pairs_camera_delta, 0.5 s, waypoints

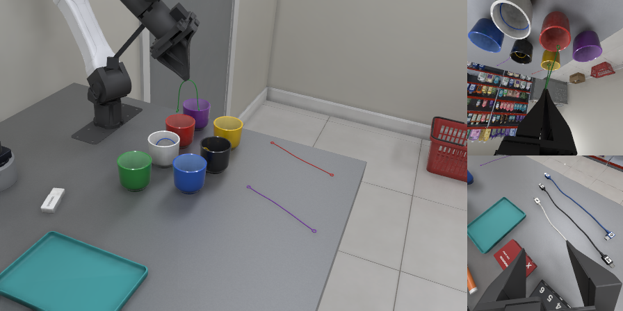R -282 204 480, 58 50 64, 47 44 -76, 75. L -101 -164 986, 65 65 39, 8 -58 81, 1. Camera 569, 8 -84 -53

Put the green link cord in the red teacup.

L: position x=-12 y=-5 z=+9 rotation rx=+0.4 ry=-1.1 rz=-1.1 grip=-1
